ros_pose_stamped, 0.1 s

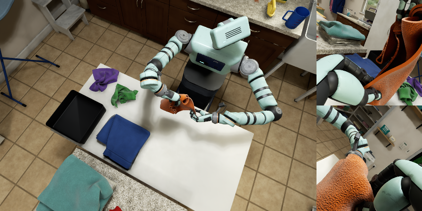R 575 -63 1188, -3 22 -97, -4 97 22, 6, tips 11 21 104, 18 39 104, 3 40 106. L 523 31 1065, -35 -85 -39, -92 39 -1, 0, tips 13 -32 105, 18 -43 106, 3 -42 106. Base. Camera 927 10 2014, -34 -16 -93, -45 89 1
right_pose: {position: {x: 0.5746, y: -0.0629, z: 1.1884}, orientation: {x: 0.022, y: -0.993, z: -0.113, w: 0.012}}
right_gripper: {position: 0.0061}
right_thumb: {thumb_x: 0.0105, thumb_y: 0.0206, thumb_z: 0.1041}
right_index: {index_x: 0.0181, index_y: 0.0390, index_z: 0.1044}
right_middle: {middle_x: 0.0031, middle_y: 0.0396, middle_z: 0.1059}
left_pose: {position: {x: 0.5230, y: 0.0309, z: 1.0653}, orientation: {x: 0.458, y: -0.696, z: 0.311, w: 0.457}}
left_gripper: {position: 0.0000}
left_thumb: {thumb_x: 0.0131, thumb_y: -0.0322, thumb_z: 0.1046}
left_index: {index_x: 0.0184, index_y: -0.0431, index_z: 0.1058}
left_middle: {middle_x: 0.0026, middle_y: -0.0423, middle_z: 0.1056}
base: {forward: 0.0000, left: 0.0000, turn_left: 0.000}

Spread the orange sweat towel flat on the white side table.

right_pose: {position: {x: 0.5719, y: -0.0635, z: 1.1870}, orientation: {x: -0.005, y: -0.994, z: -0.110, w: 0.019}}
right_gripper: {position: 0.0000}
right_thumb: {thumb_x: 0.0181, thumb_y: 0.0616, thumb_z: 0.0841}
right_index: {index_x: 0.0131, index_y: 0.0141, index_z: 0.0880}
right_middle: {middle_x: 0.0052, middle_y: 0.0250, middle_z: 0.0966}
left_pose: {position: {x: 0.5221, y: 0.0499, z: 1.0853}, orientation: {x: 0.485, y: -0.715, z: 0.294, w: 0.409}}
left_thumb: {thumb_x: 0.0183, thumb_y: -0.0706, thumb_z: 0.0804}
left_index: {index_x: 0.0143, index_y: -0.0161, index_z: 0.0897}
left_middle: {middle_x: 0.0049, middle_y: -0.0285, middle_z: 0.0968}
